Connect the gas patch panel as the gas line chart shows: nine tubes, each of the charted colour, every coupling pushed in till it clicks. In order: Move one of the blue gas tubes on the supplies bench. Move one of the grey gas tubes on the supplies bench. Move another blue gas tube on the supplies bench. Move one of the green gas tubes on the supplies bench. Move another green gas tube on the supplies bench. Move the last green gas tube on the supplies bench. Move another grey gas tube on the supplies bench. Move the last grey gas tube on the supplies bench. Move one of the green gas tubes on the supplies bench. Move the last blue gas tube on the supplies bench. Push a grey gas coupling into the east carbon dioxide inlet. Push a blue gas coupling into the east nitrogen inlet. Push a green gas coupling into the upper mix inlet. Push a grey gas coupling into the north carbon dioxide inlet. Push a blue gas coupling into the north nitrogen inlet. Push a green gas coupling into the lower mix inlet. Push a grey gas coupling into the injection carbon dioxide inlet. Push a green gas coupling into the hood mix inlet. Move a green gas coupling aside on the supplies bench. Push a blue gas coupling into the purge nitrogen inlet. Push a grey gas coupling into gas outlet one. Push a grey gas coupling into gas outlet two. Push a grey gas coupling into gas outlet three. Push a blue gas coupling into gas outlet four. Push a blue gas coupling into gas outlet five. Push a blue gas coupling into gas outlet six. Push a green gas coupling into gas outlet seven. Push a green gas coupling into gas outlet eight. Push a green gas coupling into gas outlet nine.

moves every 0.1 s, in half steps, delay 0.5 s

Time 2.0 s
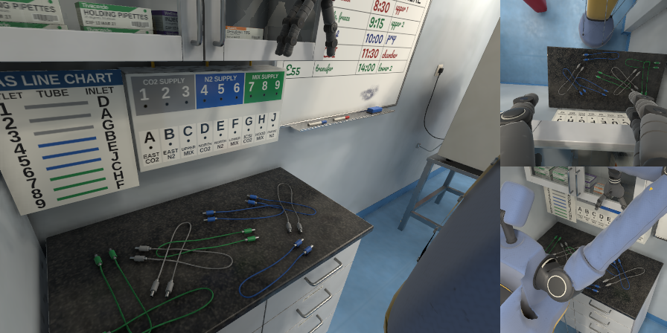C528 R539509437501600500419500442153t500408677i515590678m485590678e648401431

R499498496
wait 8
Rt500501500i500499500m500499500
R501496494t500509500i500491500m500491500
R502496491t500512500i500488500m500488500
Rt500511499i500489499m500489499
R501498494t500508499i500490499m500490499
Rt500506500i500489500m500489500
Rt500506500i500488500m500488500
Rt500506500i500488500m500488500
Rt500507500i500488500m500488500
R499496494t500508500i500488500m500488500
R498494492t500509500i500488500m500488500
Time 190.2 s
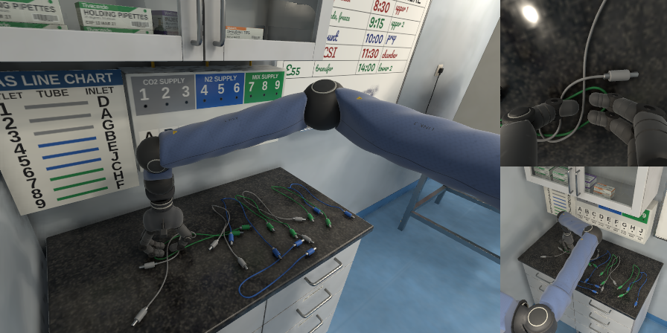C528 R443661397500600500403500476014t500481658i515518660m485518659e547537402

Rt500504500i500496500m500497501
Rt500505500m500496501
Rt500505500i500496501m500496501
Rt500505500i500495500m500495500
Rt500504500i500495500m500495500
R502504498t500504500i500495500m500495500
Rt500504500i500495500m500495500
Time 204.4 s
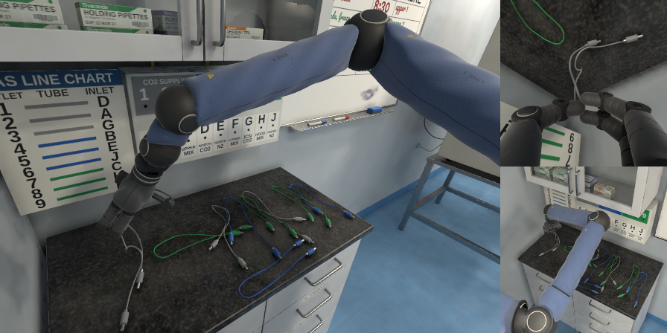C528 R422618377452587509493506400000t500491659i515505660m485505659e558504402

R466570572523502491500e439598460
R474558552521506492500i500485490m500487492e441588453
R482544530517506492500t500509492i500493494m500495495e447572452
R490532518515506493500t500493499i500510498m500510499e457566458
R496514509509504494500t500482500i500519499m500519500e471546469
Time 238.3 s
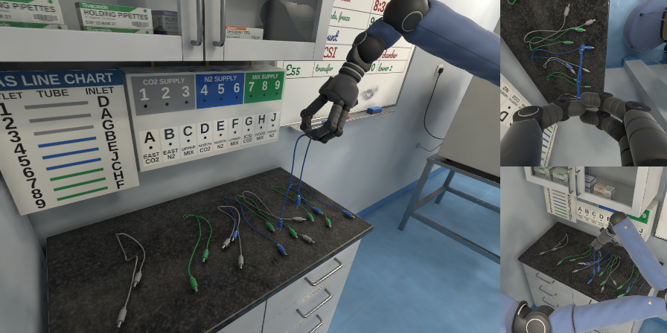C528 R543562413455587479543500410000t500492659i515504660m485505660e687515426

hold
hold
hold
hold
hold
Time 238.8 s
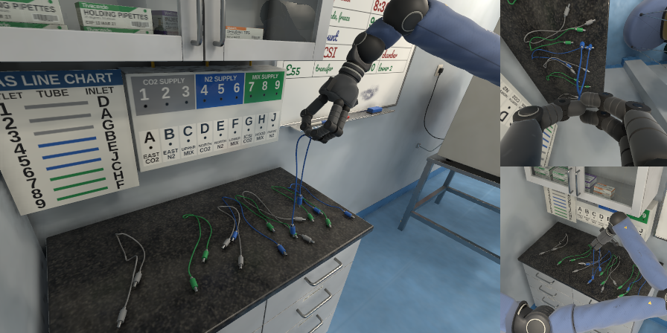C528 R543562413455587479543500410000t500492659i515504660m485505660e687515426

hold
hold
hold
hold
hold
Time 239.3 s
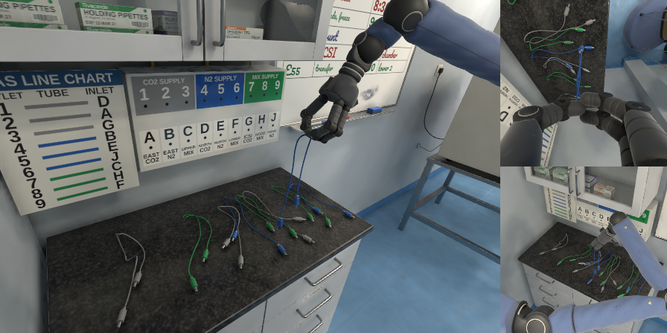C528 R543562413455587479543500410000t500492659i515504660m485505660e687515426

hold
hold
hold
hold
hold
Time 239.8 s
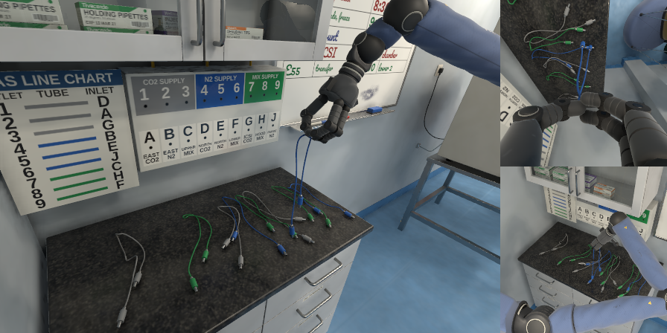C528 R543562413455587479543500410000t500492659i515504660m485505660e687515426

hold
hold
R496496493
R492496489
R482496481
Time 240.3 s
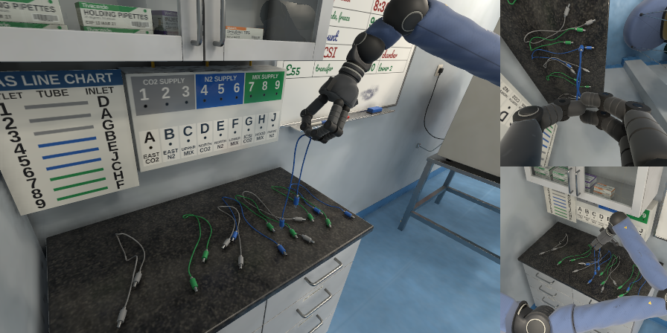C528 R543562413455587479543500410000t500492659i515504660m485505660e687515426

R472498475
R461498467
R451496461
R441496453e458474506
R433496444e450470506
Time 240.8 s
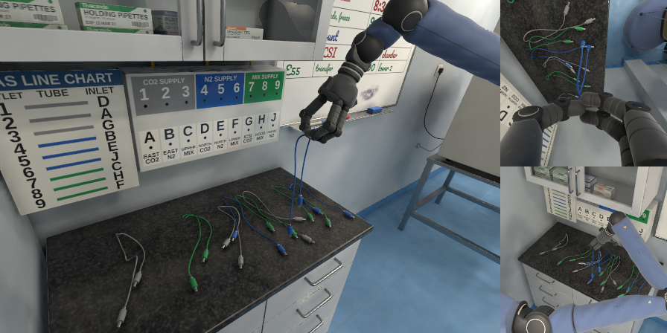C528 R541562411455587479543500410000t500492659i515504660m485505660e686514426

R424496436e436468507
R414496430498500502500e424468507
R402496422e409464504
R395496415e398462501
R390496412e387462497
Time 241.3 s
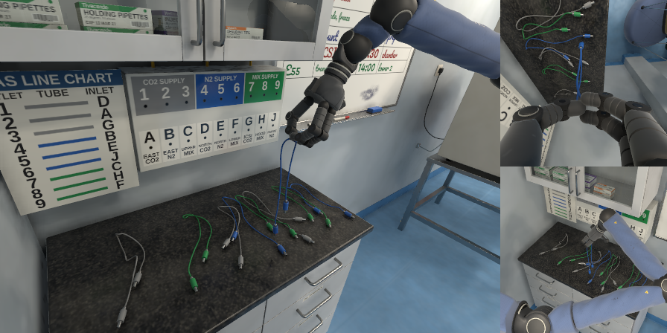C528 R528562401456587479543500410000t500492659i515504660m485505660e674507427

R388496411e382466494
R390496412e381470488
R392498414e382474481
R400494419e389478478
R409496425e398484478
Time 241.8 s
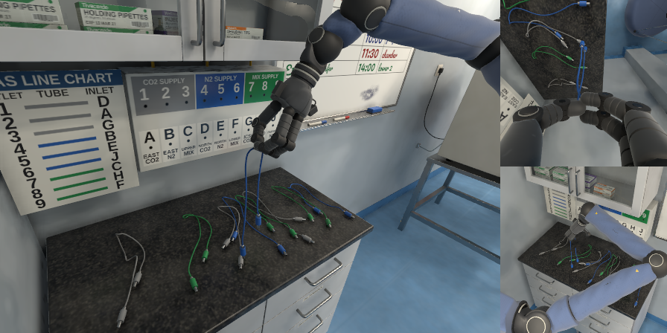C528 R503562381456587478543500410000t500492659i515504660m485505660e647495427

R419500435e408490478
R427506442e418496480
R437512450
R448516458
R458522466
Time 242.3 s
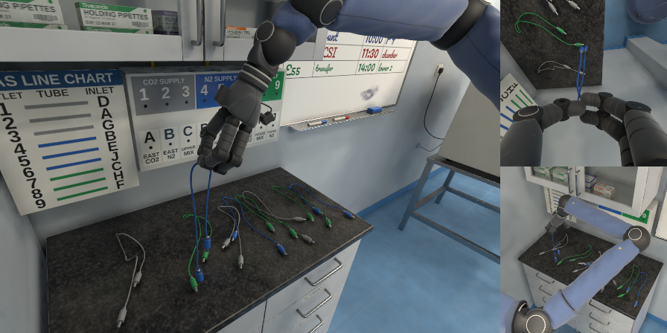C528 R476562359456587478543500410000t500492659i515504660m485505660e616486420

R468528472
R478530480
R485534487e480516500
R494548501502502498500
R499560516503502495500
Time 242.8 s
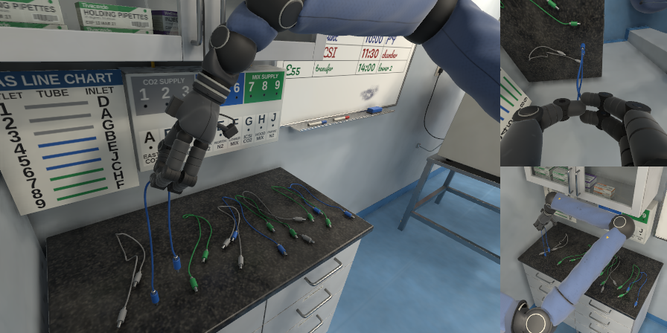C528 R460567347455587478544500410000t500492659i515504660m485505660e597486415

R497572537503506493500
R496580558503508493500e489538515
R494582579505512493500
R493580593504516491500
R488580599506518491500
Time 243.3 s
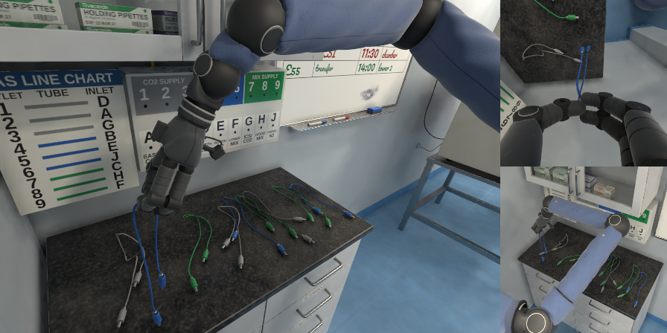C528 R457578346457588479543500410000t500492659i515504660m485505660e591490414

R481582598508520488500e470534502
R476588591509520486500e451530490
R468592582511520485500e433534481
R462600573515520483500e415540473
R459604568514520481500e400542461
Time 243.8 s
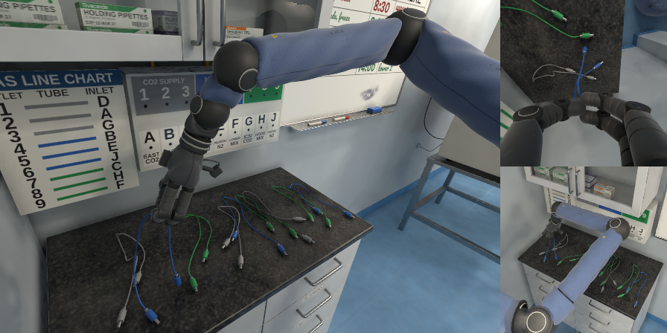C528 R454600367462591486532499405000t500492659i515504660m485505660e588500418

R458604566515518483500
R459600570515516485500
R461592579514512489500
R464584585513506493500
R471572575513502495500
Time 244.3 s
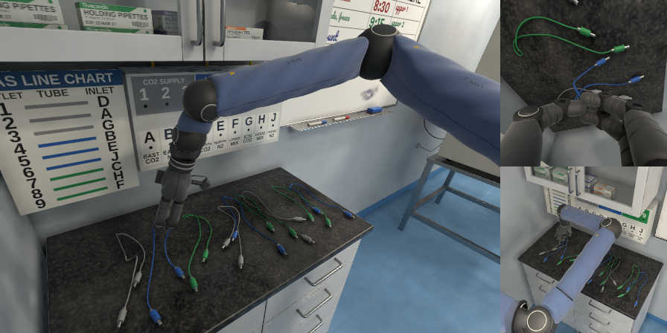C528 R446626390474597500516504401000t500492659i515504660m485505660e570508412

R479560555511502496500e449546470
R486546531511502496500t500509491i500494494m500494494e458542474
R491534516509502496500t500493498i500511499m500510499e470542482
R497518505t500481500i500522500m500519500e480534490
R498504500t500478502i500522502m500522502
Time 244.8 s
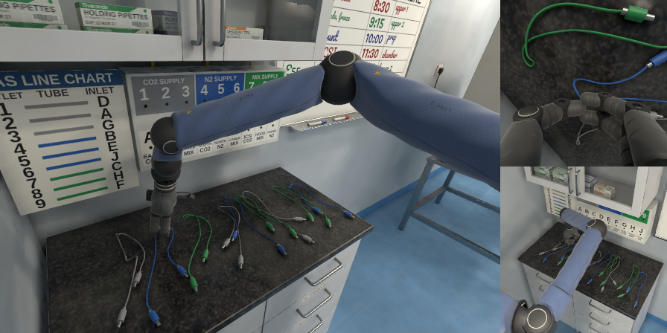C528 R436651411485598511509513401000t500492659i515504660m485505660e551524403

Rt500485502i500515502
Rt500494500
Rt500499500i500502500m500502500
hold
R502494498t500506500i500495500m500495500
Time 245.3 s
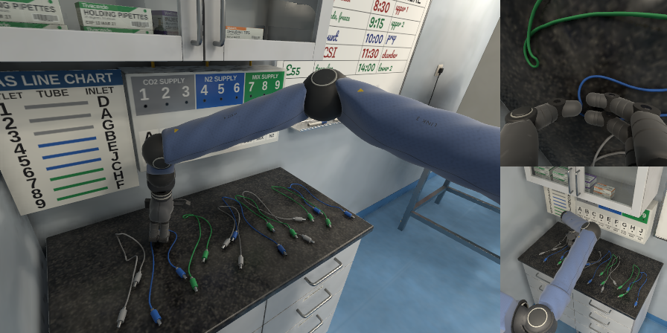C528 R434659416488598517508518402022t500476659i515521660m485520660e546530400

R503484495
R505472493t500502500i500499500m500498500
R507456486t500504498i500497498m500497498
R510444480500498500500t500501500i500498500m500498500
R511434465500494500500t500502499i500496499m500496499
R510434447498484498500t500507496i500492497m500492497
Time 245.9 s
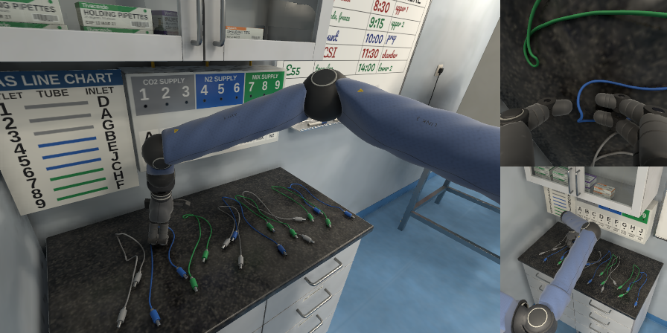C528 R434659416488598517508518402029t500474659i515525660m485525660e546530400

R490444420496464499500t500502499i500498499m500498499e499458486
R473460399493444497500t500498501i500502501m500502501
R464472387493430495500t500496503
R466476386493426493500
R474480385491422494500
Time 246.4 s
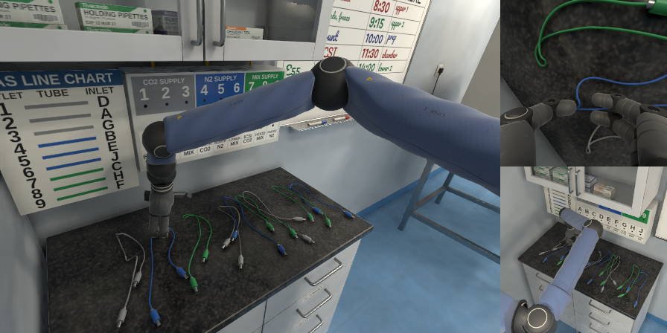C528 R436646411487598517511518402021t500477658i515521659m485521659e550520402

R481482388491420494500e462476453
R488482392492418491500e456476444
R491480398494420491500e452476436
R496486413496426493500e455484442
R500486431498436492500e462500455
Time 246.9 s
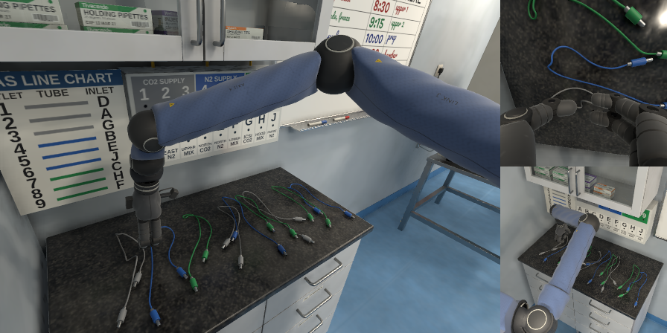C528 R430638384485599503561512422021t500477659i515521660m485521660e545512393

R502490451499452494500e469510468
R501494467499466494500
R500494482500482498500
hold
R502498498500500500500
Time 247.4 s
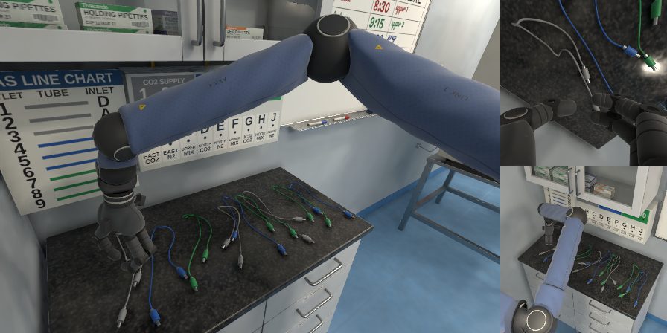C528 R428634359495599491598503480022t500477659i515521660m485521660e535505379

R502498500
R502502498
R504516489502496500500
R508536478502492500500
R510560469504488499500
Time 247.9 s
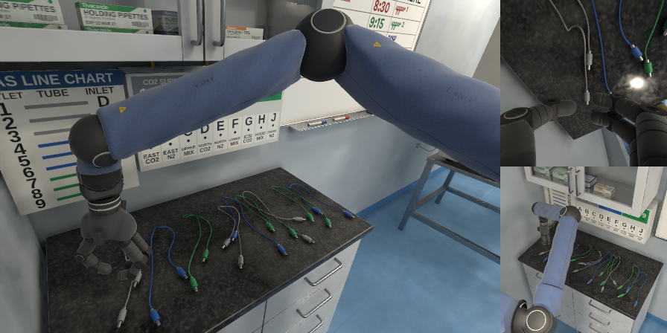C528 R428633353500599490600500501022t500477659i515521660m485521660e533504376

R510576467504486501500
R508582472504488501500e478566502
R508578480502492500500e482576510
R506562489e485560505
R502544491500498502500
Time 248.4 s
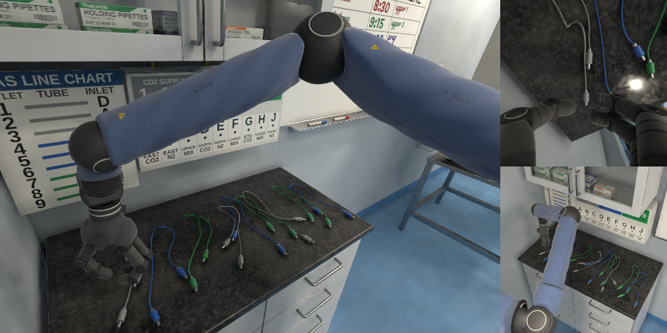C528 R430639350501600491600500505022t500477659i515521660m485521660e531507375

R501526494
R501516496
R502508498
hold
R500500498i500501501
